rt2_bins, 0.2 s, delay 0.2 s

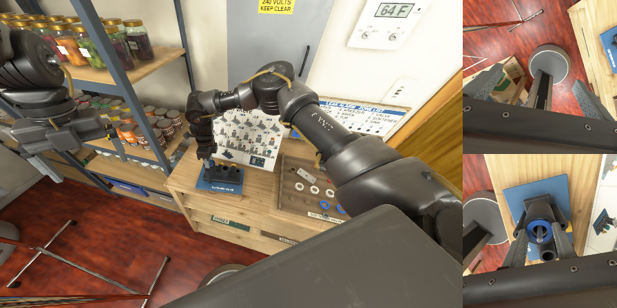R 578 -82 976, 0 0 -100, 88 -48 0, 38. L 435 196 1245, -10 10 -99, 25 -96 -13, 110. Head -20 48. Camera 124 -27 1523, 63 -23 -74, -34 -94 0

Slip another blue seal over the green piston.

0 128 128 128 128 128 128 179 128 128 128 128 128 128 0 128 128
